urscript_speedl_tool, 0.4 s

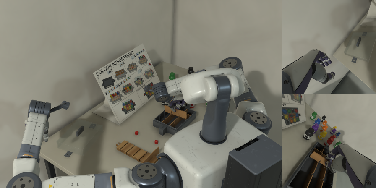R 156 972 1333, 16 98 8, 59 -16 79, 0, tips 16 40 123, 24 51 125, 7 52 125, -10 40 61, -20 39 55. L -414 861 1013, 0 100 0, 54 0 -84, 30, tips 15 -24 124, 21 -69 126, 4 -69 125, -12 -70 122, -28 -72 109. Base. Camera 1833, -1 55 84, 100 2 0

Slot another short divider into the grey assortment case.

speedl(in_tool([0.003, -0.004, 0.018, 0.01, 0.13, 0.02]), a=5) # right
rq_move(255) # right
set_thumb([0.000, 0.000, 0.000]) # right
set_index([0.000, 0.000, 0.000]) # right
set_middle([0.000, 0.000, 0.000]) # right
set_ring([0.000, 0.000, 0.000]) # right
set_little([0.000, 0.000, 0.000]) # right
speedl(in_tool([0.000, 0.000, 0.000, 0.00, 0.00, 0.00]), a=5) # left
rq_move(174) # left
set_thumb([0.000, 0.000, 0.000]) # left
set_index([0.000, 0.000, 0.000]) # left
set_middle([0.000, 0.000, 0.000]) # left
set_ring([0.000, 0.000, 0.000]) # left
set_little([0.000, 0.000, 0.000]) # left
set_base([0.000, 0.000, 0.000])
